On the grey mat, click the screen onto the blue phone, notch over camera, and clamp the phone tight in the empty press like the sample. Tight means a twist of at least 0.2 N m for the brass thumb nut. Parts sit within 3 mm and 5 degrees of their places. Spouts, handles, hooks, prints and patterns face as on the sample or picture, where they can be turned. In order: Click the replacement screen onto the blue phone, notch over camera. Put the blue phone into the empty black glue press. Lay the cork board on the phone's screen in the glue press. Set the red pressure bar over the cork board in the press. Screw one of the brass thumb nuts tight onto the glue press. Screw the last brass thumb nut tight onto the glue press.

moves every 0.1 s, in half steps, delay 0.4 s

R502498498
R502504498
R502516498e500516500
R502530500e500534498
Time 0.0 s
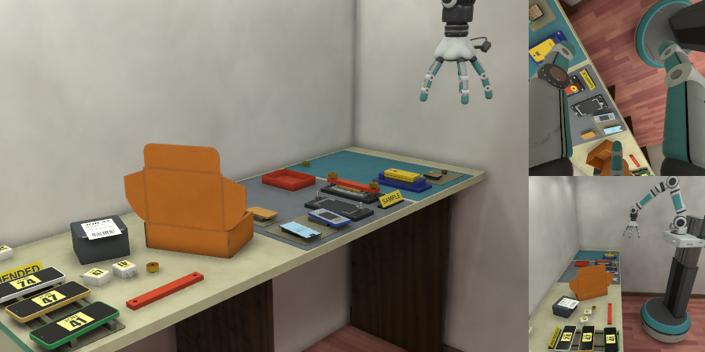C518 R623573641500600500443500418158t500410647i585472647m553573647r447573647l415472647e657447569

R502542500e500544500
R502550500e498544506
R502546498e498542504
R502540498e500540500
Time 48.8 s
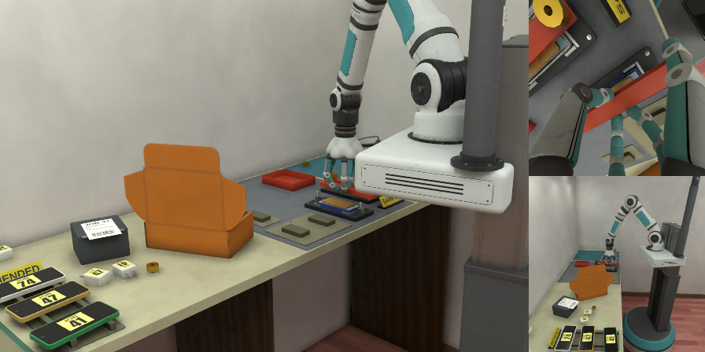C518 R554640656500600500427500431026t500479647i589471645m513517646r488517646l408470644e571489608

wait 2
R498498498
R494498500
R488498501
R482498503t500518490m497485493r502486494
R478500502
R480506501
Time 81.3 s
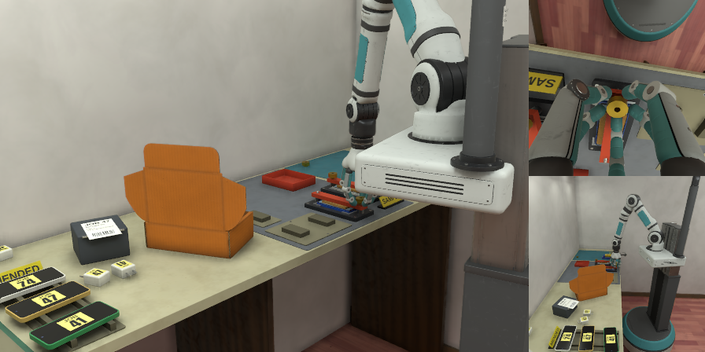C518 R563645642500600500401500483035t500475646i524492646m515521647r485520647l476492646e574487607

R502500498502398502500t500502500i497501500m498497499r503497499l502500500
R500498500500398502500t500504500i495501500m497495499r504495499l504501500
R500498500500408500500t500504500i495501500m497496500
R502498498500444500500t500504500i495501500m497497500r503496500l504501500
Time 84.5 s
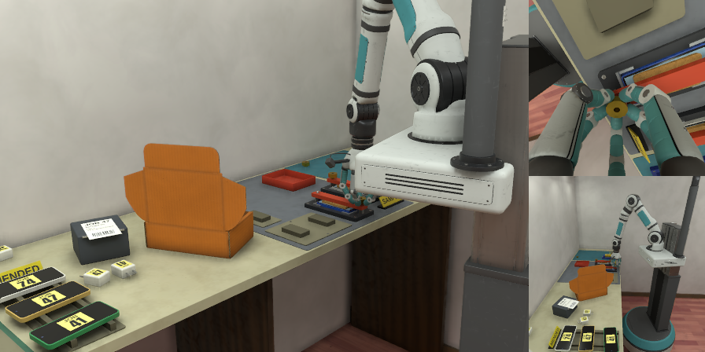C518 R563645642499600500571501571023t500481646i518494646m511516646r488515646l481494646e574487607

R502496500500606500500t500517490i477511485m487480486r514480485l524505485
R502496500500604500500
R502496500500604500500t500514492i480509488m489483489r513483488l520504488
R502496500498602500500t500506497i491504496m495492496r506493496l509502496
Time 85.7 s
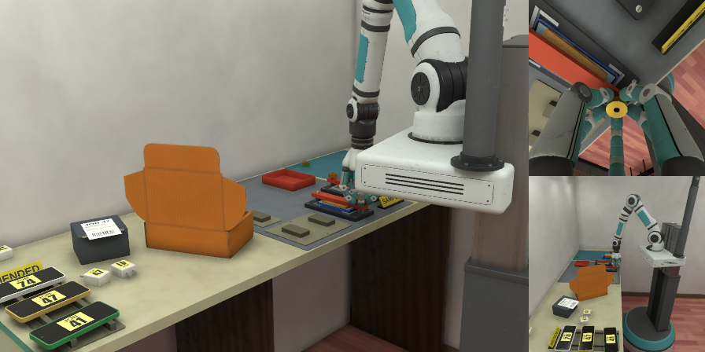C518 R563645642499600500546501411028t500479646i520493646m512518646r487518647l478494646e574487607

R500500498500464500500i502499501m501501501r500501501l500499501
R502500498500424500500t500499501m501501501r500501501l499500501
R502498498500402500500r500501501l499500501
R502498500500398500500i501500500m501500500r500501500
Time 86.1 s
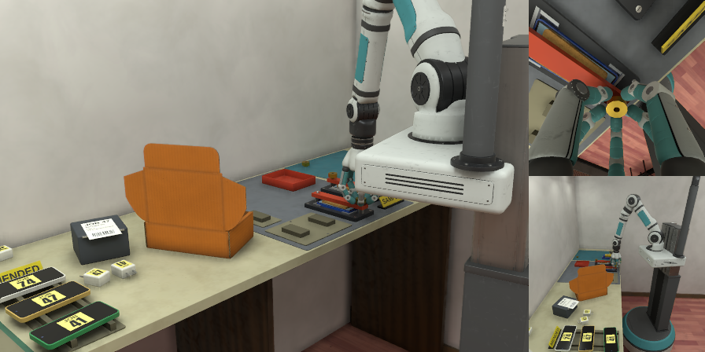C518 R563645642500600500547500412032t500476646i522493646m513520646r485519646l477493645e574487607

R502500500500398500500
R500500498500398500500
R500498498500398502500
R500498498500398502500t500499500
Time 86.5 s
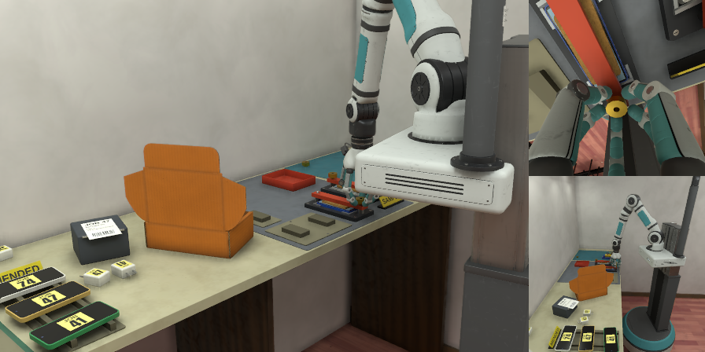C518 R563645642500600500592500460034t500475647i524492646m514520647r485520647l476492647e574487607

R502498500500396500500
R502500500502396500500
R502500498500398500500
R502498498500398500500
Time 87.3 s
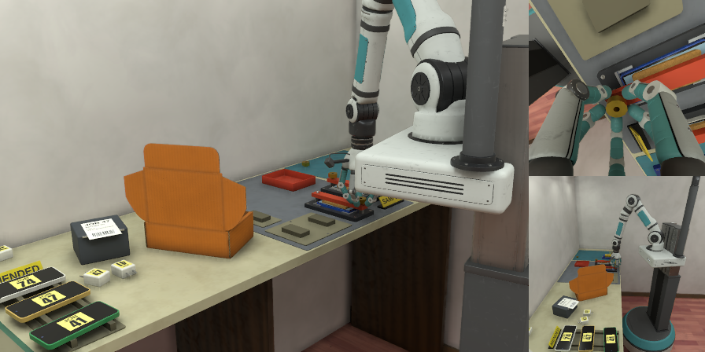C518 R563645642500600500541500591035t500474647i524492646m514521646r485520646l476492647e574487607

R500500500500396500500
R500500498502396500500
R500498498502398500500
R502498498500398500500
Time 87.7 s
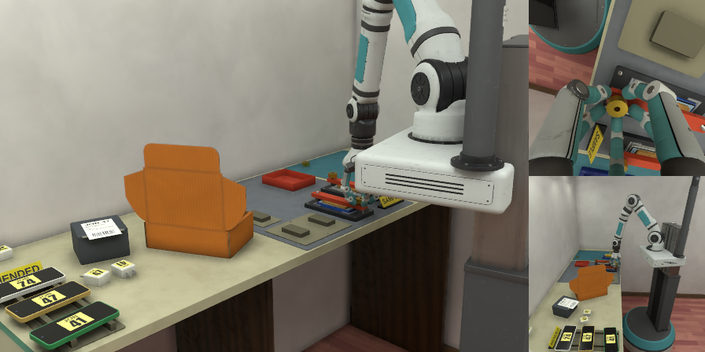C518 R563645642500600500465500594035t500474647i524492646m515521646r485520646l476492647e574487607

R500498498500398500500
R500498500500398500500
R502498500500398500500
R502500498500398500500
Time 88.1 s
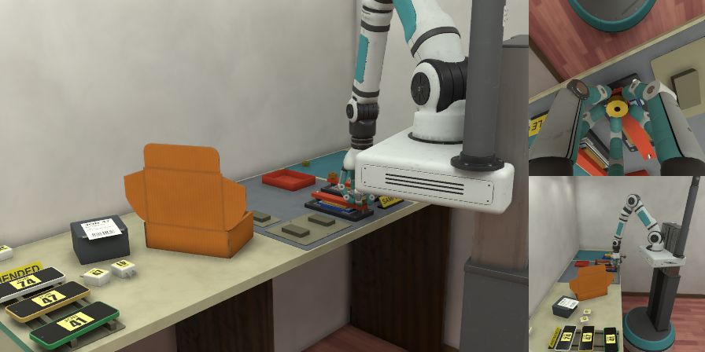C518 R563645642500600500409500542035t500474647i524492646m515520646r485521647l476492647e574487607

R502500498500398500500
R500498498500396500500
R500498498500396500500
R498500498500398502500t500503500i498501500m499498500r502498500l502508499
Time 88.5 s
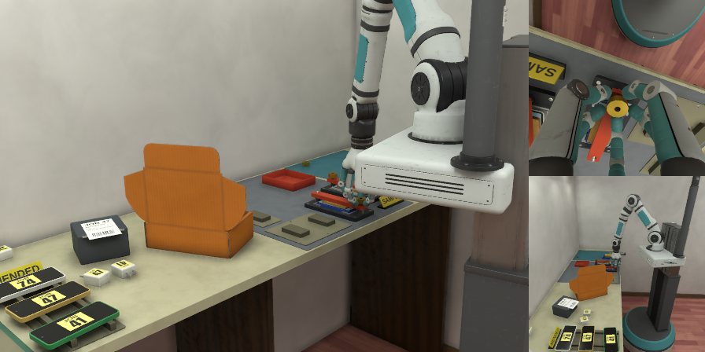C518 R563645642500600500406500466035t500474647i524492646m515520646r485521647l476492647e574487607

R498500496500398502500t500505500i496501500m498496500r503496500l503511500
R496498494500404500500t500505500m497496500r501498500l501514501
R498498496500440500500t500505500i496501500m497496500r500501500l503505501
R502498498500478500500t500505500i496501500m499500500r499502500l498501500
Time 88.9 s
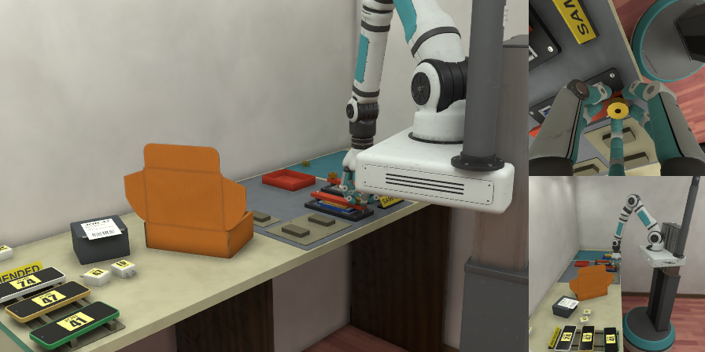C518 R564645642500600500456500410034t500475647i524492646m515520646r485520647l481480646e574487608

Rt500504498i495502498m496495497r504495498l505504497
Rt500510494i486505492m491486491r510486492l515507491
R500500498500508500500t500516490i479507486m486479485r515480486l524509485
R500498498500544500500t500517489i478507485m486478484r514481486l525509483
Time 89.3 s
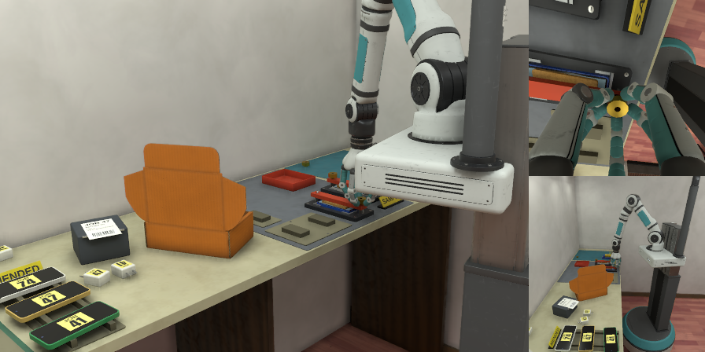C518 R563645642500600500502500400028t500480647i520493647m513518647r486520647l481492647e574487607

R502498498500584500500t500516490l524509484
R502498498500602500500r512481487
R502498498500606500500i479508486
R500498498500606500500
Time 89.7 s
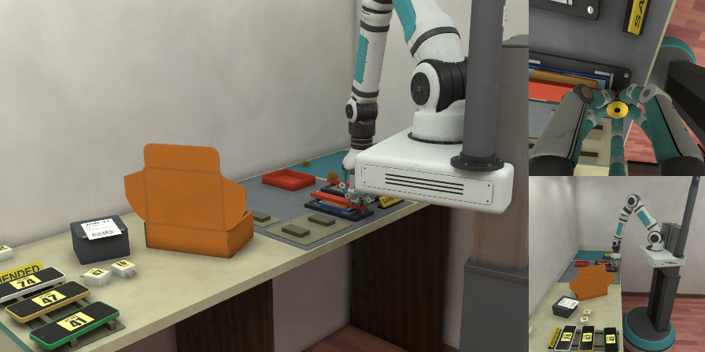C518 R563645642500600500488500401023t500482646i518493646m512517646r489517645l483493646e574487607

R500498498500604500500
R500496498500604500500
R500496498500604500500
R500498498500600500500
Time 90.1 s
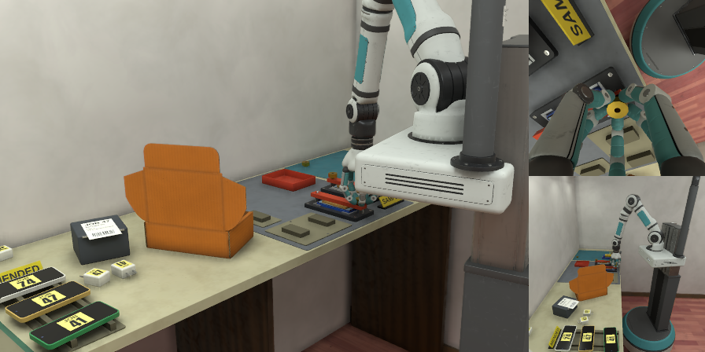C518 R563645642500600500421500439023t500482646i518493646m512516646r489517645l483493646e574487608

R500496500500590500500i479509486r511480487l524508485
R500496500500584500500
R500496500500582500500
R500496500500582500500
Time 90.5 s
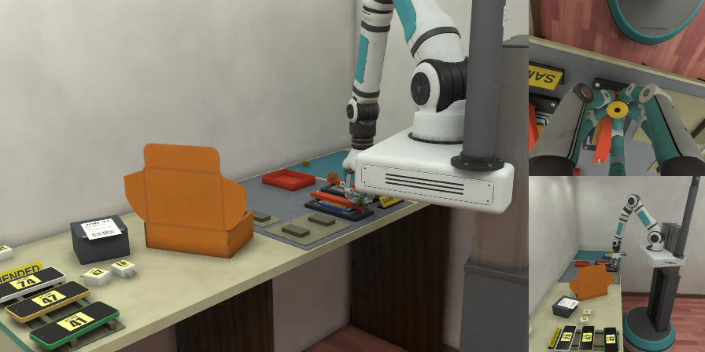C518 R563645642499600500401499512023t500482646i518493645m512516646r489517645l483493646e574487608

R500496500500584500500
R500496500500584500500
R500496500500582500500
R500496500500582500500
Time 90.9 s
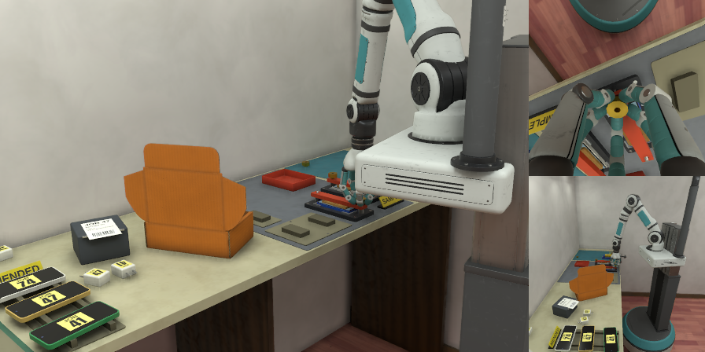C518 R563645641500600500427500568023t500481646i518494646m511516646r488516645l483492646e574487607

R500496500500582500500
R502496500500582500500
R502496500500584500500m487479485l524509484
R502496500500584500500
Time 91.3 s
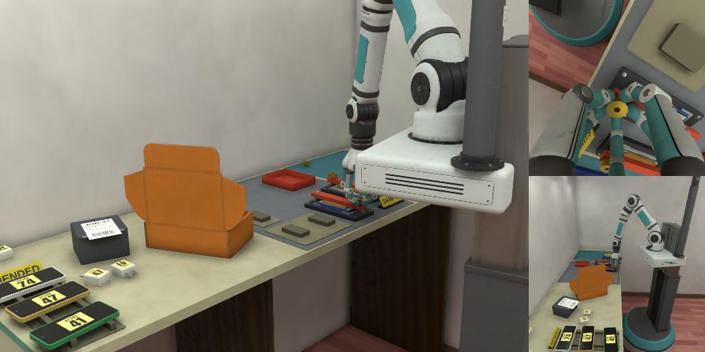C518 R563645641500600500481500598023t500481646i518493646m511516646r488516645l482492646e574487607

R502496500500582500500
R502496500500582500500
R502496500500584500500
R502496500500584500500r511481488
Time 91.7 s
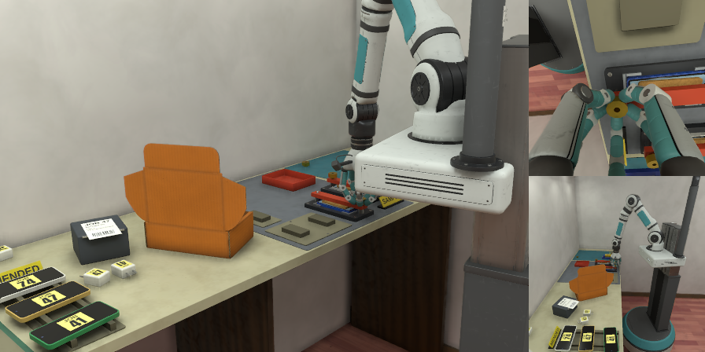C518 R563645641500600500543500590023t500481646i518493646m512516646r488516645l483492646e574487607

R502496500500582500500
R502496500500582500500
R502496500502584500500
R502496500502570500500i480512485m485481485r508480487l525505483
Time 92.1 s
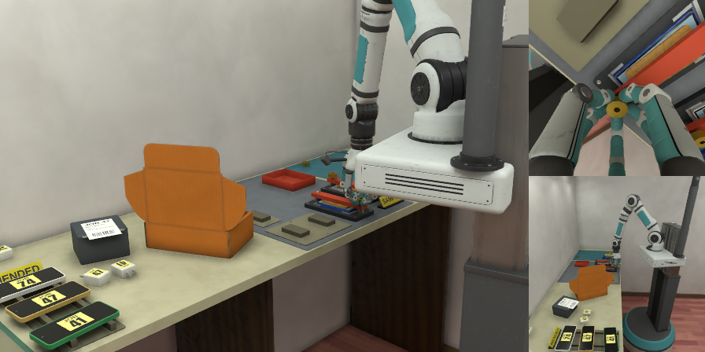C518 R563645641500600500588500548023t500481646i518493646m512516646r489516645l483492646e574487608

R502496500500546500500
R502498498500488500500t500516491i480514486m483482485r505478488l525503484
hold
hold
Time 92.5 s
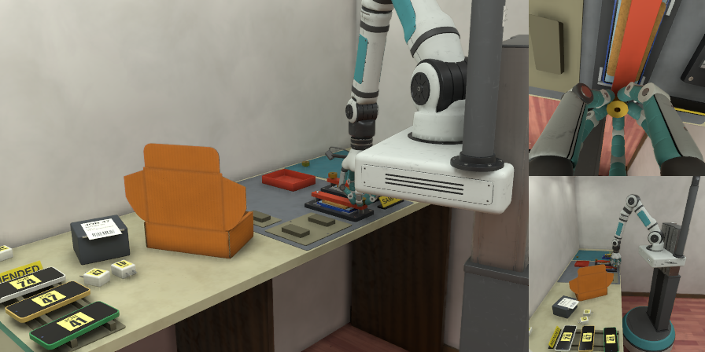C518 R563645641500600500600500492023t500481646i518491646m514514646r491518645l483494646e574487607

hold
hold
R502498498500514500500i479514486m484481485r507479487
R502498498500526500500
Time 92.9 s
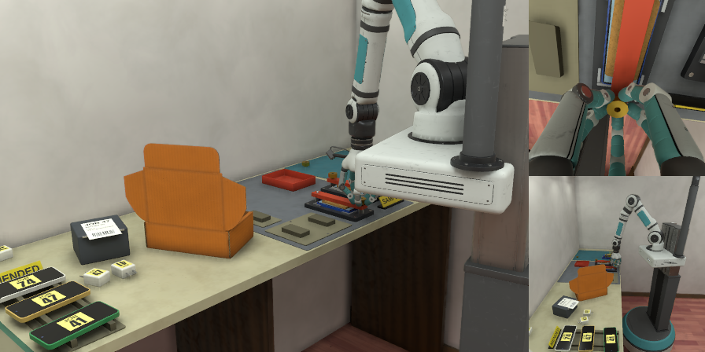C518 R563645641500600500600500498023t500481646i518492645m513515646r489516646l483492646e574487607

R502498498500528500500
R502498500500528500500i480515485m482482485r505478487l525502484
R502498498500492500500
hold
hold
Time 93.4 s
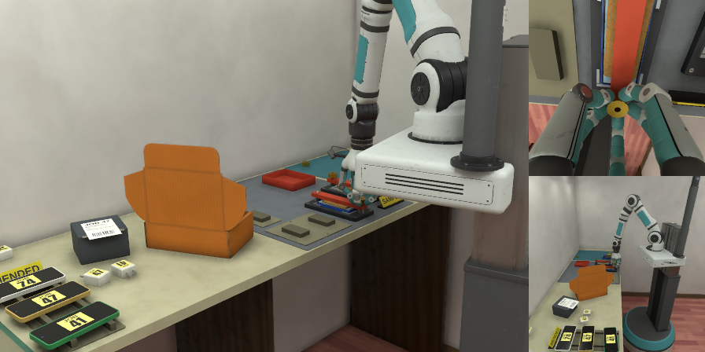C518 R563645641500600500599500487023t500481646i519491646m514514646r490517645l483494646e574487607

hold
hold
Rt500510495i486508492m489489492r505487493l516502491
Rt500502499i498502499m498498499r501498499l503500499
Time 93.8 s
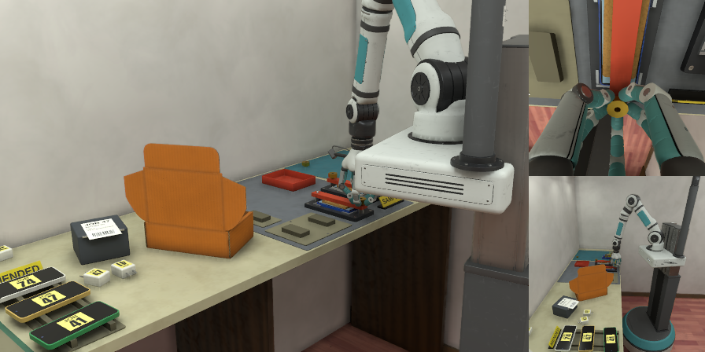C518 R563645641500600500599500489023t500481646i519492646m513515646r489516646l483492646e574487607

Rt500499500i501500500m500501500r499500500l499500500
Rt500500499i500501500m499500500r499499500l501500500
R500492498t500500499m499500499l501500499
R500482500i500501499m499500499r499500499l500499499
R498462504500496500500t500497500i502500499m501502499r498502499l497498499
R493442512500488500500t500492500i507499499m503506499r495506499l491497499
R478438531500470500500t500492501i508499501r495506501l491498501
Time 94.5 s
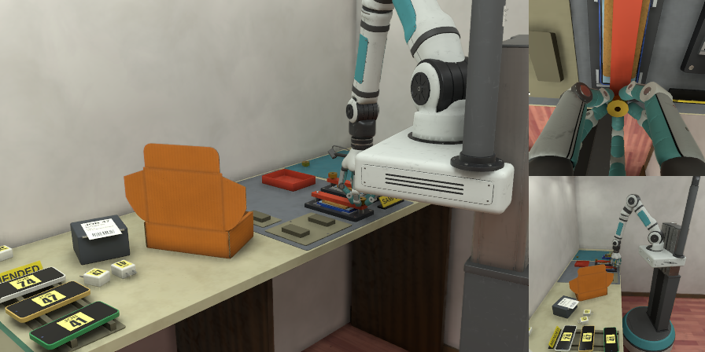C518 R563645641500600500599500488027t500479646i521491646m515517647r489518646l481492647e574487607

R460446551500448500500i505499501m502505501l493500501
R445466572500428500500i502500501
R434484584500416500500
R432496589500412500500
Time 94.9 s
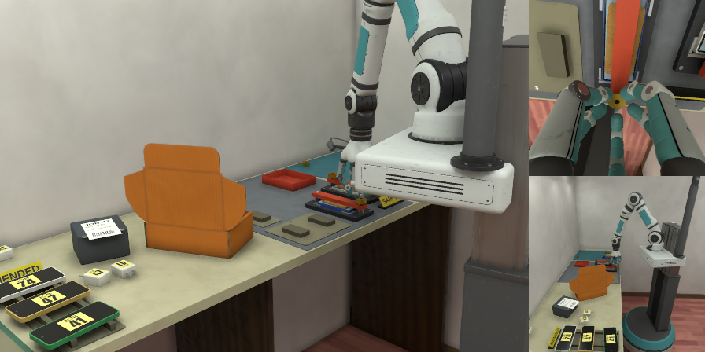C518 R561636643500600500600500495036t500474646i524491645m516520646r485521645l477490645e575482600

R432500587500412500500
R441500576500422500500
R452498563500436502500
R471498540500458502500
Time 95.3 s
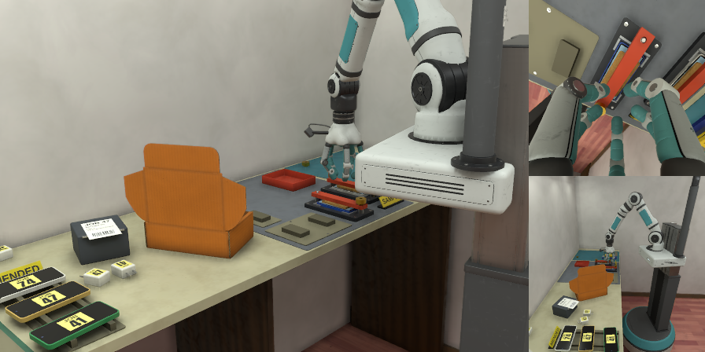C518 R548630659500600500587500549043t500471646i528491647m517524647r483524646l472491646e570486605

R487498519502478502500
hold
R500498498500498500500
R500498498
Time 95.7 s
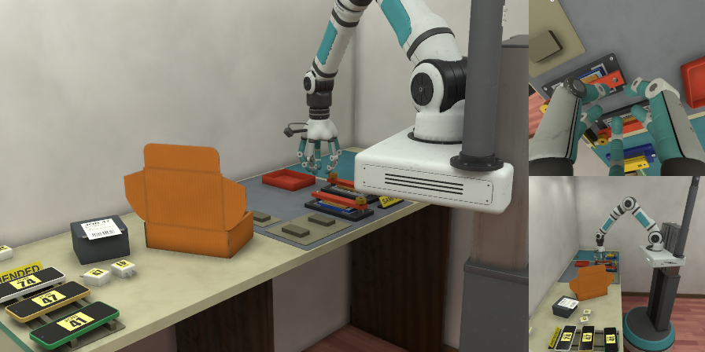C518 R536630675500600499549500587043t500471646i528491647m517524647r483524646l472491646e564494611

hold
hold
B501494500
B503483500
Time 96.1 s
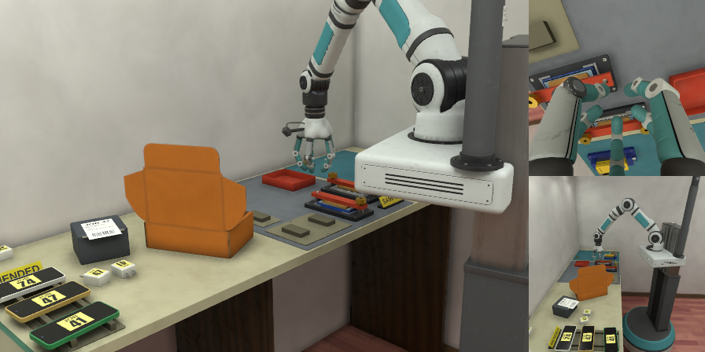C518 R535630677500600499543500590043t500471646i528491647m517524647r483524646l472491646e564495612

B505471500
B506460500
B508451501
B509444501
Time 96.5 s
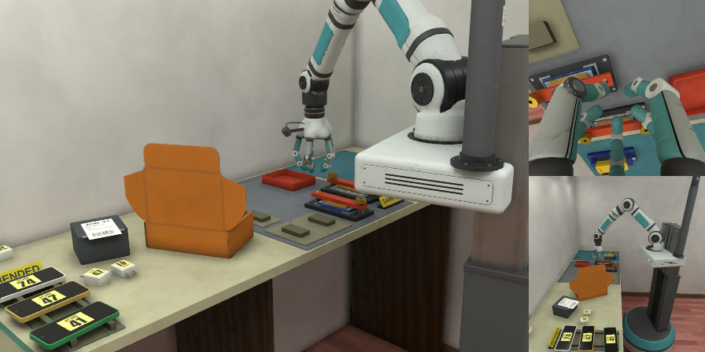C518 R535630678500600500543500590043t500471646i528491647m517524647r483524646l472491646e565494615

B510440500
B510438500
B510438501
B509440501
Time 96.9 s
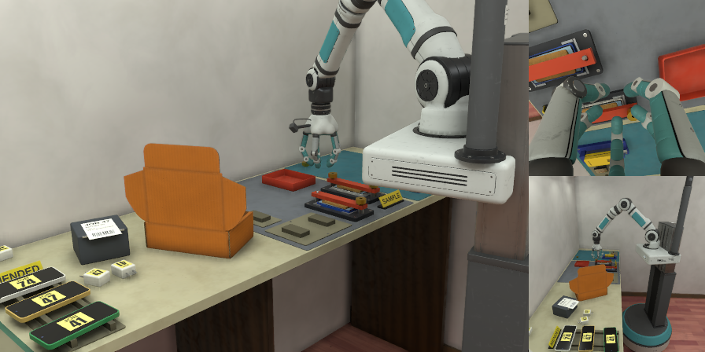C518 R543630695500600500543500590043t500471646i528491647m517524647r483524646l472491646e574495633

B509444500
B508451500
B507460500
B505470501
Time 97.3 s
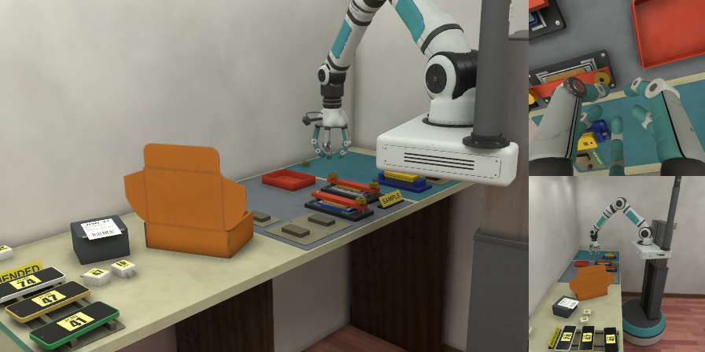C518 R555630720500600499543500590043t500471646i528491647m517524647r483524646l472491646e586494658

B503481500
hold
hold
hold
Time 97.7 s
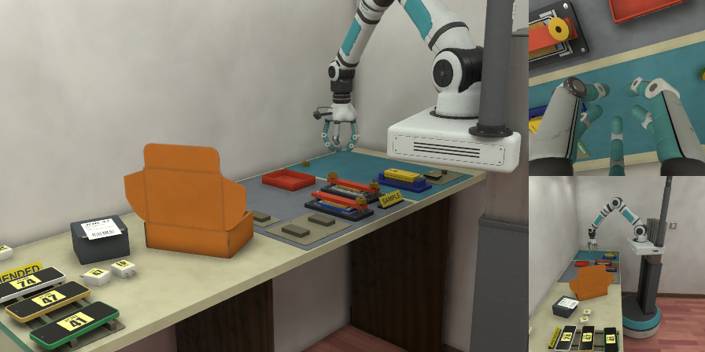C518 R564630739500600499543501590043t500471646i528491647m517524647r483524646l472491646e594494675

hold
hold
hold
hold
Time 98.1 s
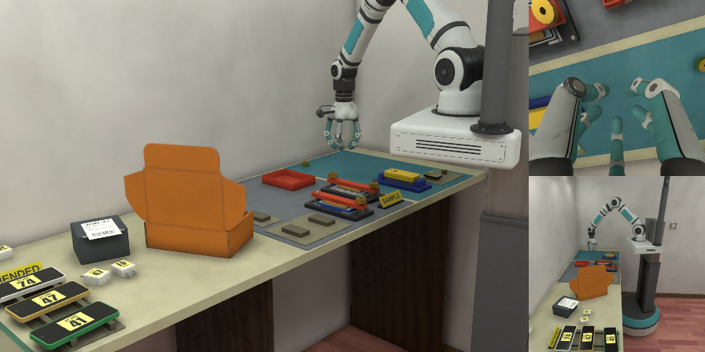C518 R565630741500600500543500590043t500471646i528491647m517524647r483524646l472491646e595494676

hold
R496498504500494500500
R489498515502484500500
R469498538502462500500
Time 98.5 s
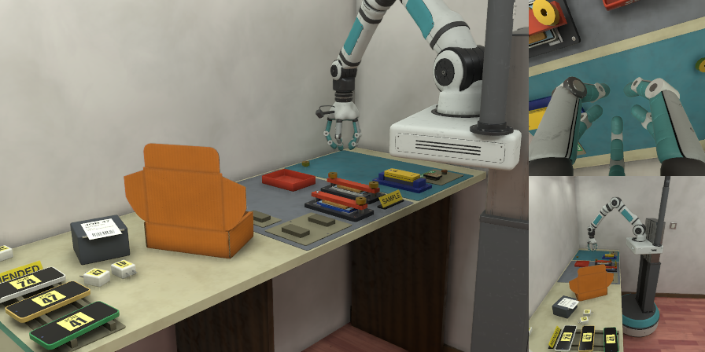C518 R565630741500600499543500590043t500471646i528491647m517524647r483524646l472491646e595495677

R452498563500438500500
R436500582500420500500
R429500591500412502500
R432504587500414502500
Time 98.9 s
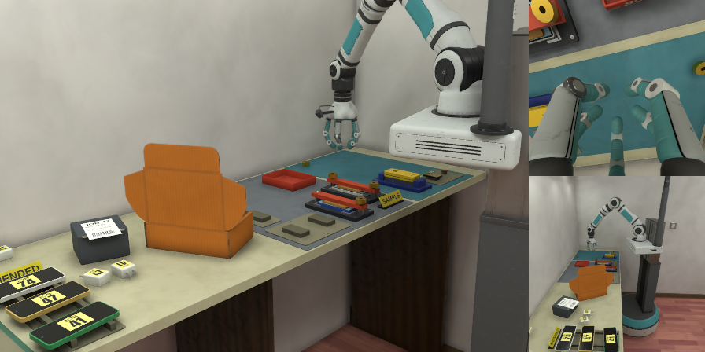C518 R563630744500600500534500594043t500471646i528491647m517524647r483524646l472491646e593497678

R436508580502420500500
R447524566502434500500
R460546551502448502500
R476560532502466502500
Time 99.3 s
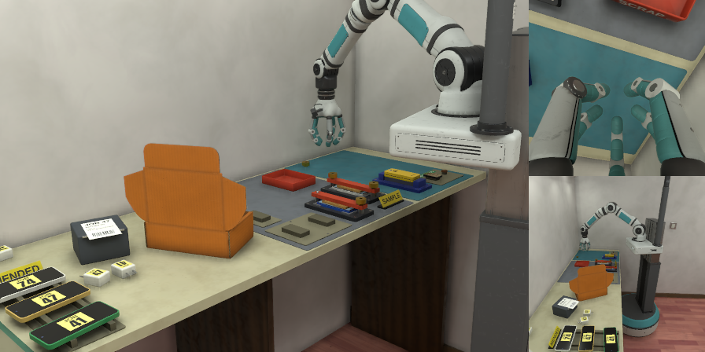C518 R548630762500600499475501597043t500471646i528491647m517524647r483524646l472491646e586514688

R489562513
R498548502502498500500
R500528498
R500510498
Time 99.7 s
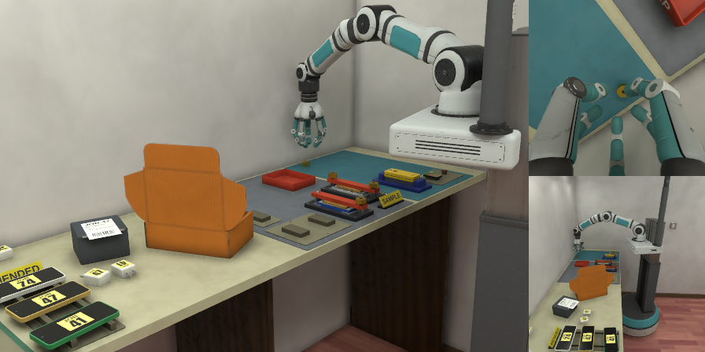C518 R538638776500600499434501575043t500471646i528491647m517524647r483524646l472491646e581536694

hold
hold
hold
hold
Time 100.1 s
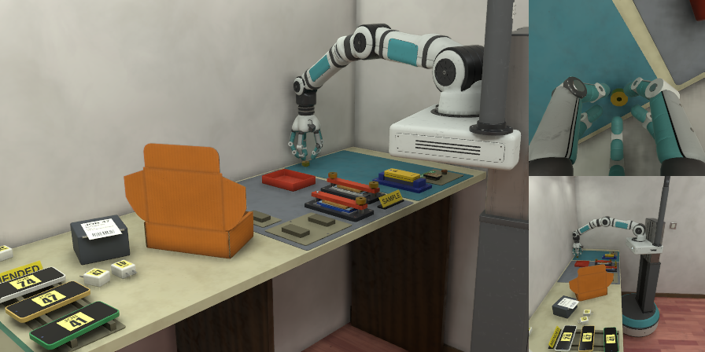C518 R537648777500600500432501573043t500471646i528491647m517524647r483524646l472491646e580542695

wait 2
R500496498t500499500i501500500m501501500r499501500l499500500
hold
R498500500t500499500
R498506504
R498516504
R498524500
R500524498
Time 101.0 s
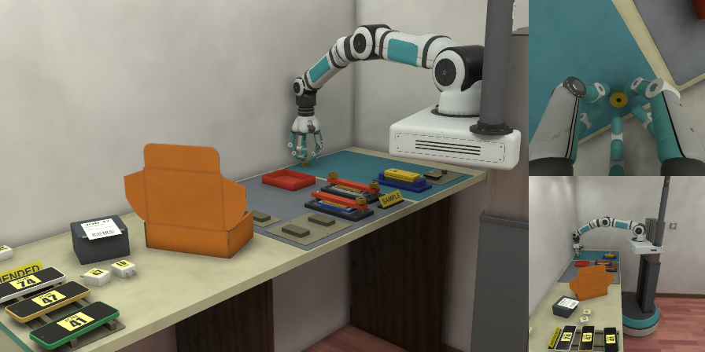C518 R537648777500600500432500573045t500470646i529491647m518525647r482525646l471491646e580542695

R500518498t500502500i498501500m499499500r501499500l501500500
R502508500t500505500i495502500m497496500r503496500l505501500
R502504498t500508500i492503500m495493500r505493500l508503500
Rt500510500i490503500m493491500r506491500l510503500
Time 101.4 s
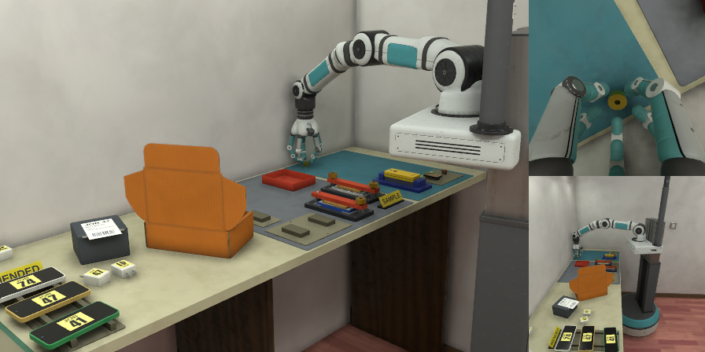C518 R536652778500600500432500573046t500470647i529491647m518525647r482525646l471491646e580548695

Rt500505500i495501500m495494500r506491500l510503500
Rt500505500i494502500m496495500r503496500l505502500
Rt500503499i495501498m497496498r502497498l503501498
Rt500508496i488504494m493490494r506492494l509504494
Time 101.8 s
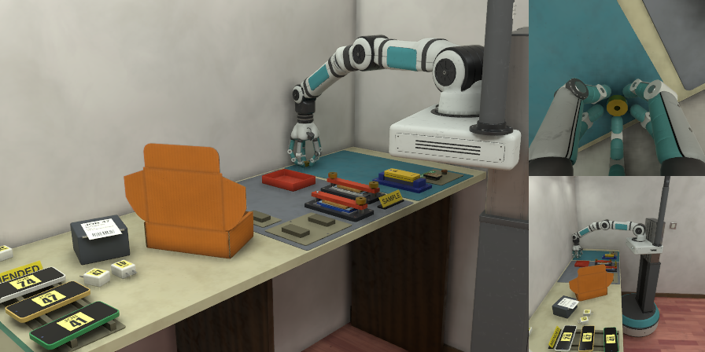C518 R536654778500600500432500573034t500476647i523493647m515520647r485520647l476492647e580550696

Rt500512493i483506489m489485489r510486490l516506490
R500498498t500513492i482506488m489484488r511485489l518506489
Rt500512493i483506489m489484489l518505490
Ri483506490r511486490
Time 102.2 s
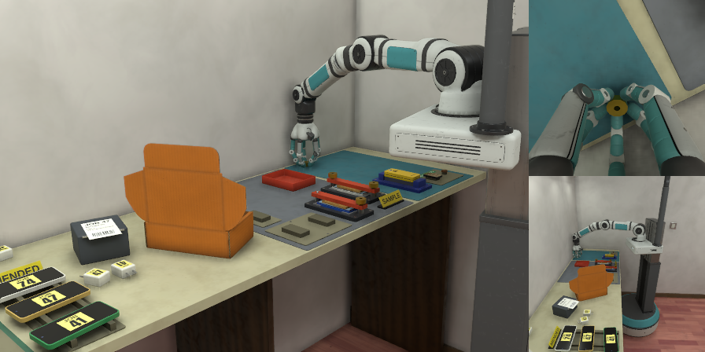C518 R536654778500600500432500573026t500480647i519494648m512517648r488517647l480493647e580550696

Rm490485490
hold
R502490498
R502480498500498500500
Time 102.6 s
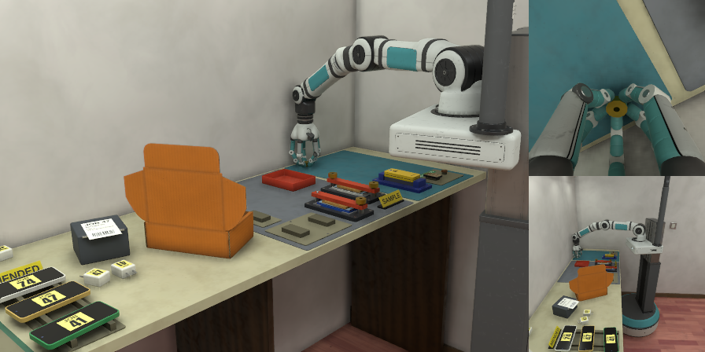C518 R536655778500600500432500573023t500481646i518494646m511516646r488516646l481494646e580550696

R500458496
R501436490500496500500
R502418476500482502500
R501416456500464500500
R501428432500444500500
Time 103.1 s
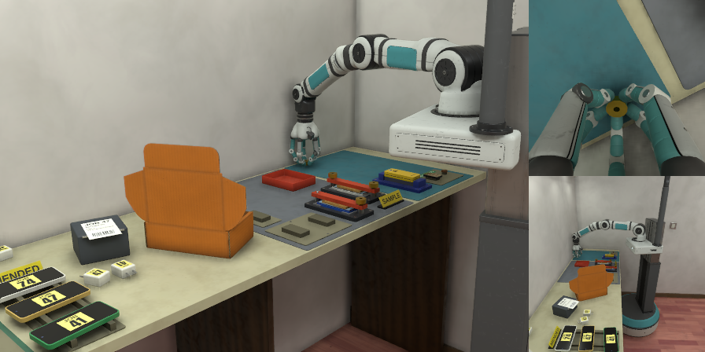C518 R536652778500600500431500573023t500481646i518494646m511516646r488516646l481494646e580546695

R500446414500428500500i484507491m491484490r510486491
R501466402500418500500
R499484394500412500500
R502494390498408498500
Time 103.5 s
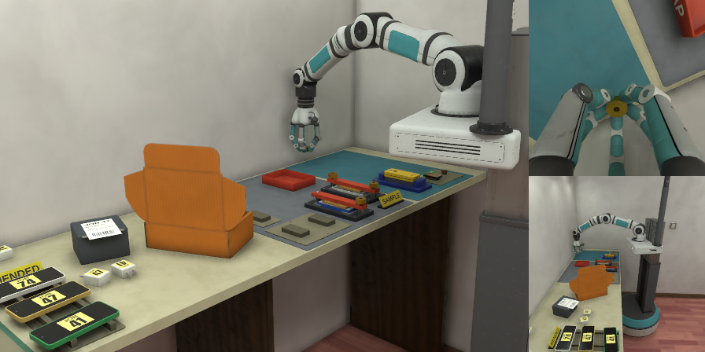C518 R536635771500600500418500558023t500481646i518494646m511516646r488516646l481494646e581524690

R502496390498406498500
R500498392498408500500
R500498392498408500500
R502498390500406500500m490485490l518504490
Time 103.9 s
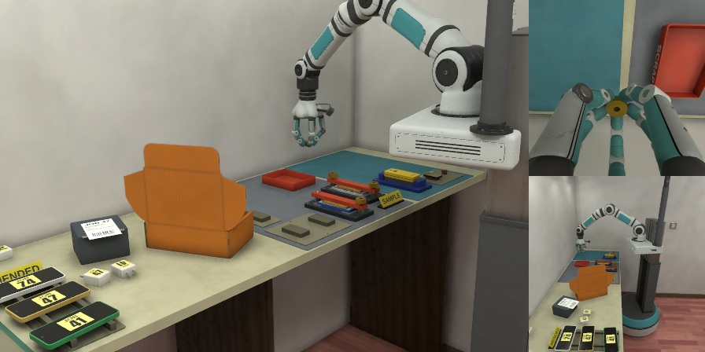C518 R536630749499600501400499498023t500481646i518494646m512516646r488516646l481494646e581505678

R502498392500406500500
R502498392498408500500
R502498392498408500500
R502498392500408500500
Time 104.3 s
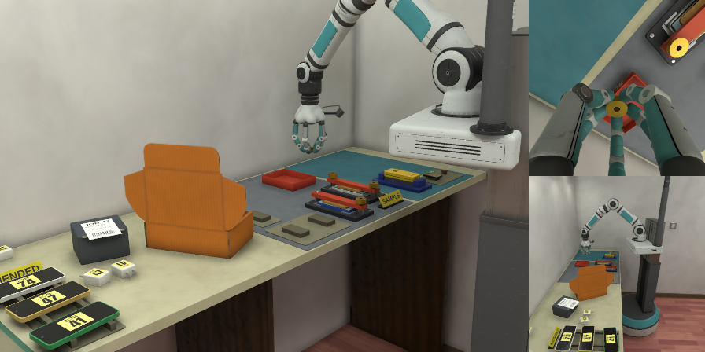C518 R536630725500600500426500433023t500481646i518494646m512516646r488516646l481494646e581493667

R502498392500408500500
R501498394498408500500
R501498396498410500500
R502498412498422500500
